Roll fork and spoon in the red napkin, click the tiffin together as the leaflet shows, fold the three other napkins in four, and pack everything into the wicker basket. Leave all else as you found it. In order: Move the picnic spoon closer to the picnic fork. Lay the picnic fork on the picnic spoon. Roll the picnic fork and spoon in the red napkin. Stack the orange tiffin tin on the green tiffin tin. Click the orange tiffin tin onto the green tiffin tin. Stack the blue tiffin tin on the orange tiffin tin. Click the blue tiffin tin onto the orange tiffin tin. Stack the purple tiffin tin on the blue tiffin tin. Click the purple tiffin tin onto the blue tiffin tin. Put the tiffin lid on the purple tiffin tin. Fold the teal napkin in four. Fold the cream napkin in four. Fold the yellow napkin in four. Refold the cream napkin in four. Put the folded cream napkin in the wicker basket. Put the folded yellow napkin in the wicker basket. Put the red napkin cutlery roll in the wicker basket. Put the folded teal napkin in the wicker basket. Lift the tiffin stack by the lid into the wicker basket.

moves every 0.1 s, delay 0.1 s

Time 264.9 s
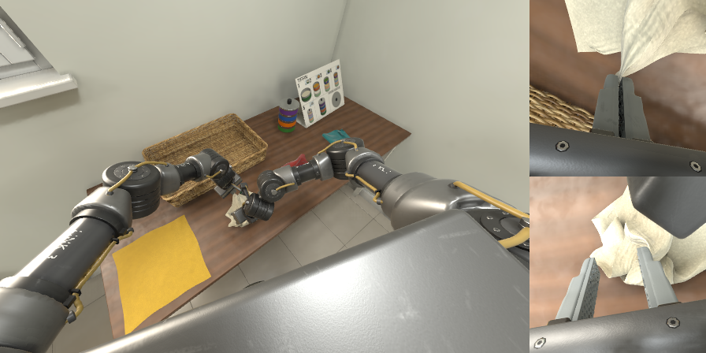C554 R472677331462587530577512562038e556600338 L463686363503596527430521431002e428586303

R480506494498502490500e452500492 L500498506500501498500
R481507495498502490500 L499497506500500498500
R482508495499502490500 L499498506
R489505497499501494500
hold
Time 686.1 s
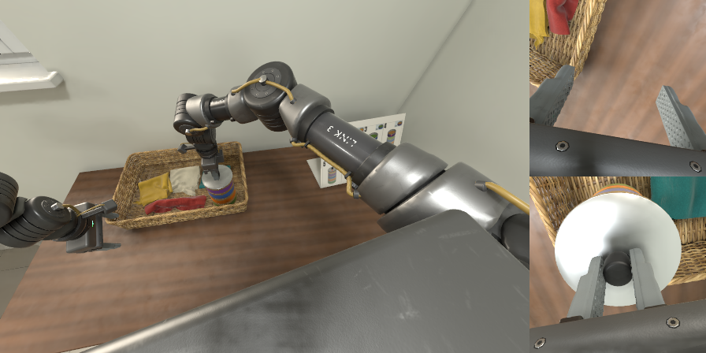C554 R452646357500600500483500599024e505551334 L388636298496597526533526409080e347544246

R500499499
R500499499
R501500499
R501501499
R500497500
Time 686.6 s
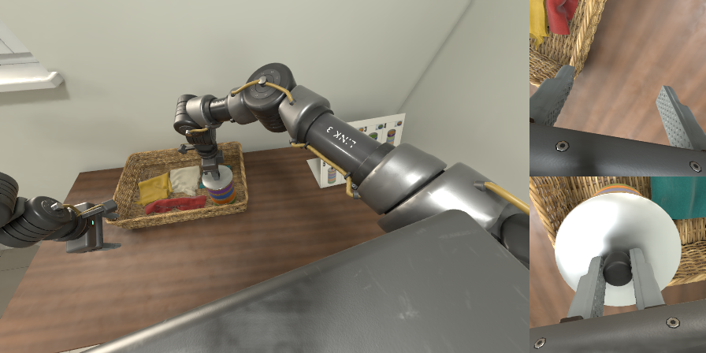C554 R452646357500600500483500599024e505552334 L388636298496597526533526409080e347544247

hold
hold
hold
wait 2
R500498499500500500540
R500500499500500500540
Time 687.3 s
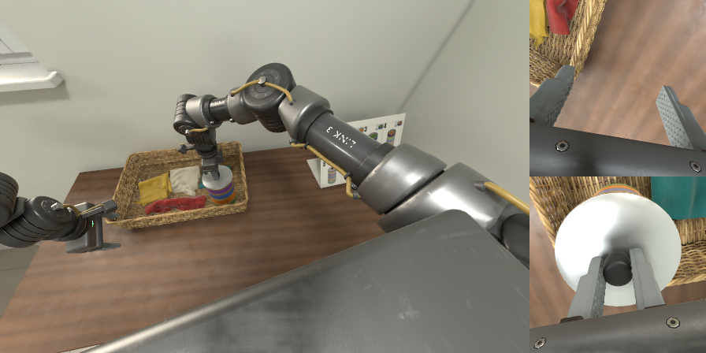C554 R452646357500600500483500599024e505552334 L388636298496597526533526409080e347544246

R501500499500500500540
R501501499500500500540
hold
R500499500
R500484500
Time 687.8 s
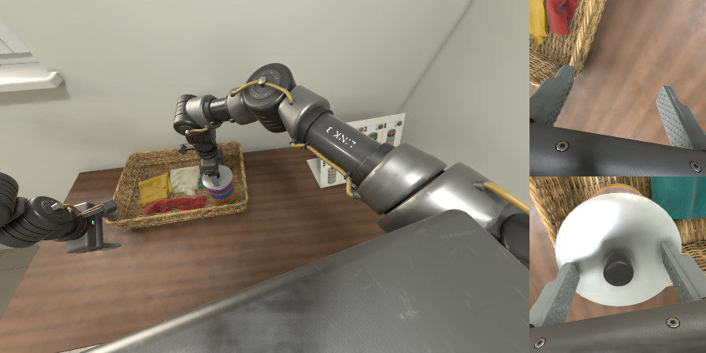C554 R452646357500600500483500599080e505552334 L388636298496597526533526409080e347544247

R502469499
R508465498
R517469497
R527478495
R534486494
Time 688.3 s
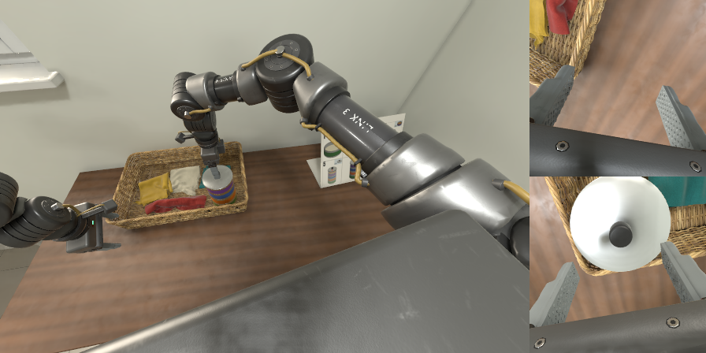C554 R457632356500600501483499599080e511542338 L388636299496596526533526409080e347544247

R537492493500500500500
R538496492e537490514
R538499491501500500500
R537500492502500500500
R538501492503500500500
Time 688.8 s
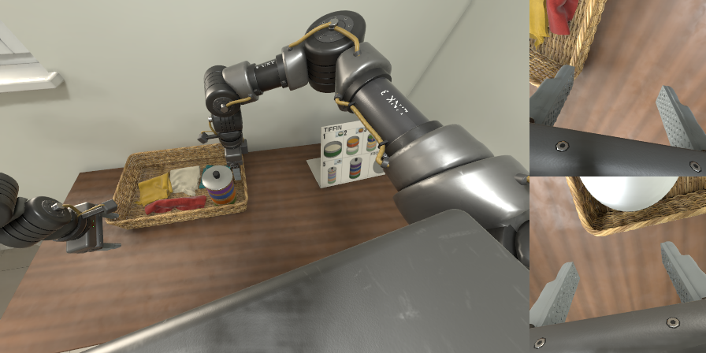C554 R479629351499600503483497599080e536536347 L388637298496597526533526409080e347544247

R538501492
R538501493502500500500
R538501493503500500500
R538501492503500500500
R538502493502500500500e533497501
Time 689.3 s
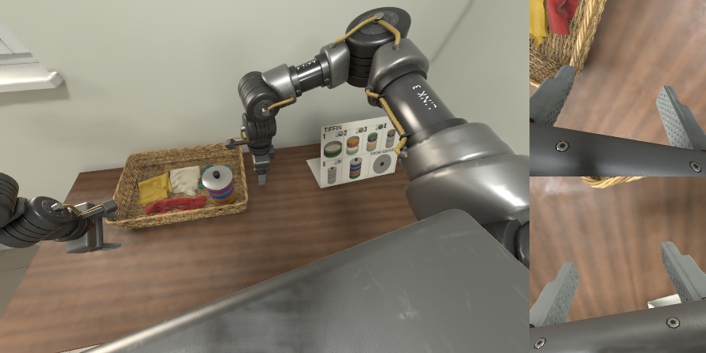C554 R499630347499600508483491598080e555536350 L388637298496597526533526409080e347544247

R539503494502500500500e535497500
R539503495503500501500e534499498
R538504495504500500500e536502499
R537505495503500500500e533504497
R538506496503500500500
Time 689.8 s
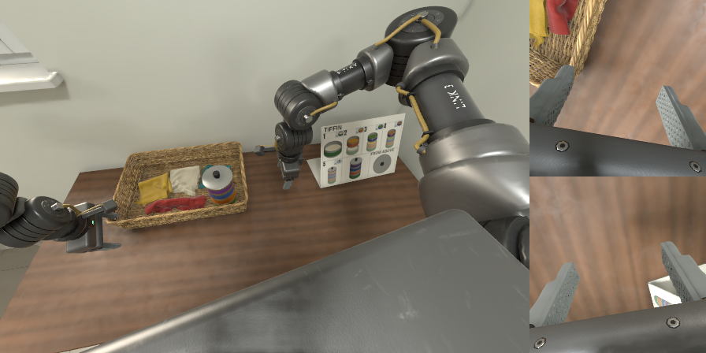C554 R518631344498599514483486598080e570535349 L388636298496597526533526409080e346544247

R535505497503500500500
R522503498502500500500
hold
hold
hold
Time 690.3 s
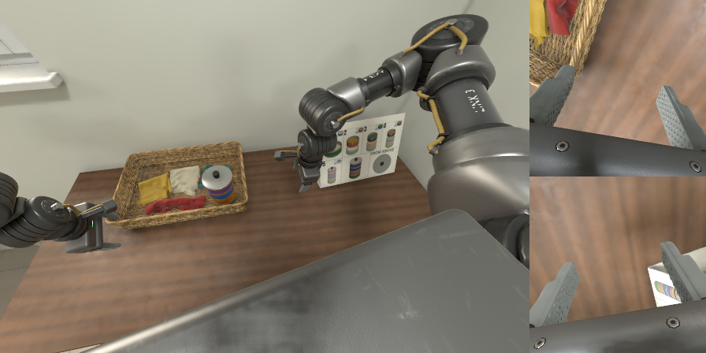C554 R530633343497598517483482597080e583537347 L387636298496596526533526409080e346544247

hold
hold
hold
hold
hold
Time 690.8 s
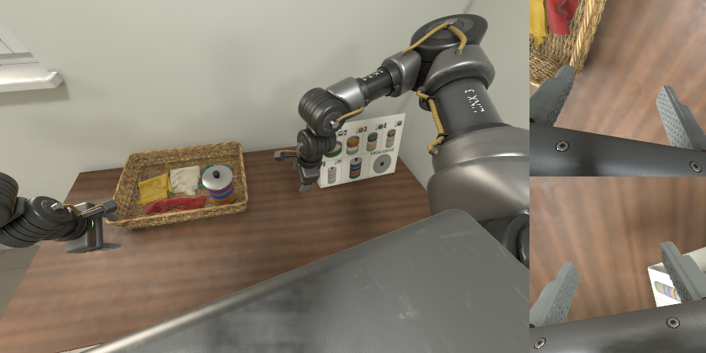C554 R530633343497598517483483597080e583537347 L388636298496597526533526409080e346544247

hold
hold
hold
hold
hold
hold
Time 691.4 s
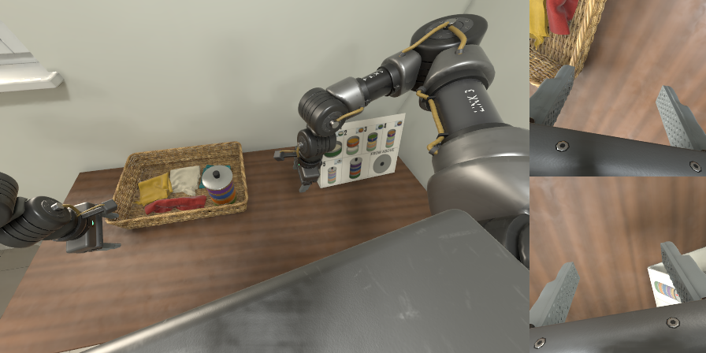C554 R530633343497598517483483597080e583537347 L388636298496597526533526409080e347544247

hold
hold
hold
hold
hold
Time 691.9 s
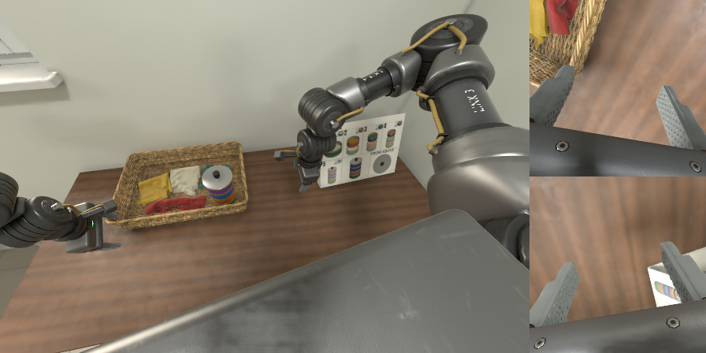C554 R530633343497598517483483597080e583537347 L388636298496597526533526409080e347544247

done
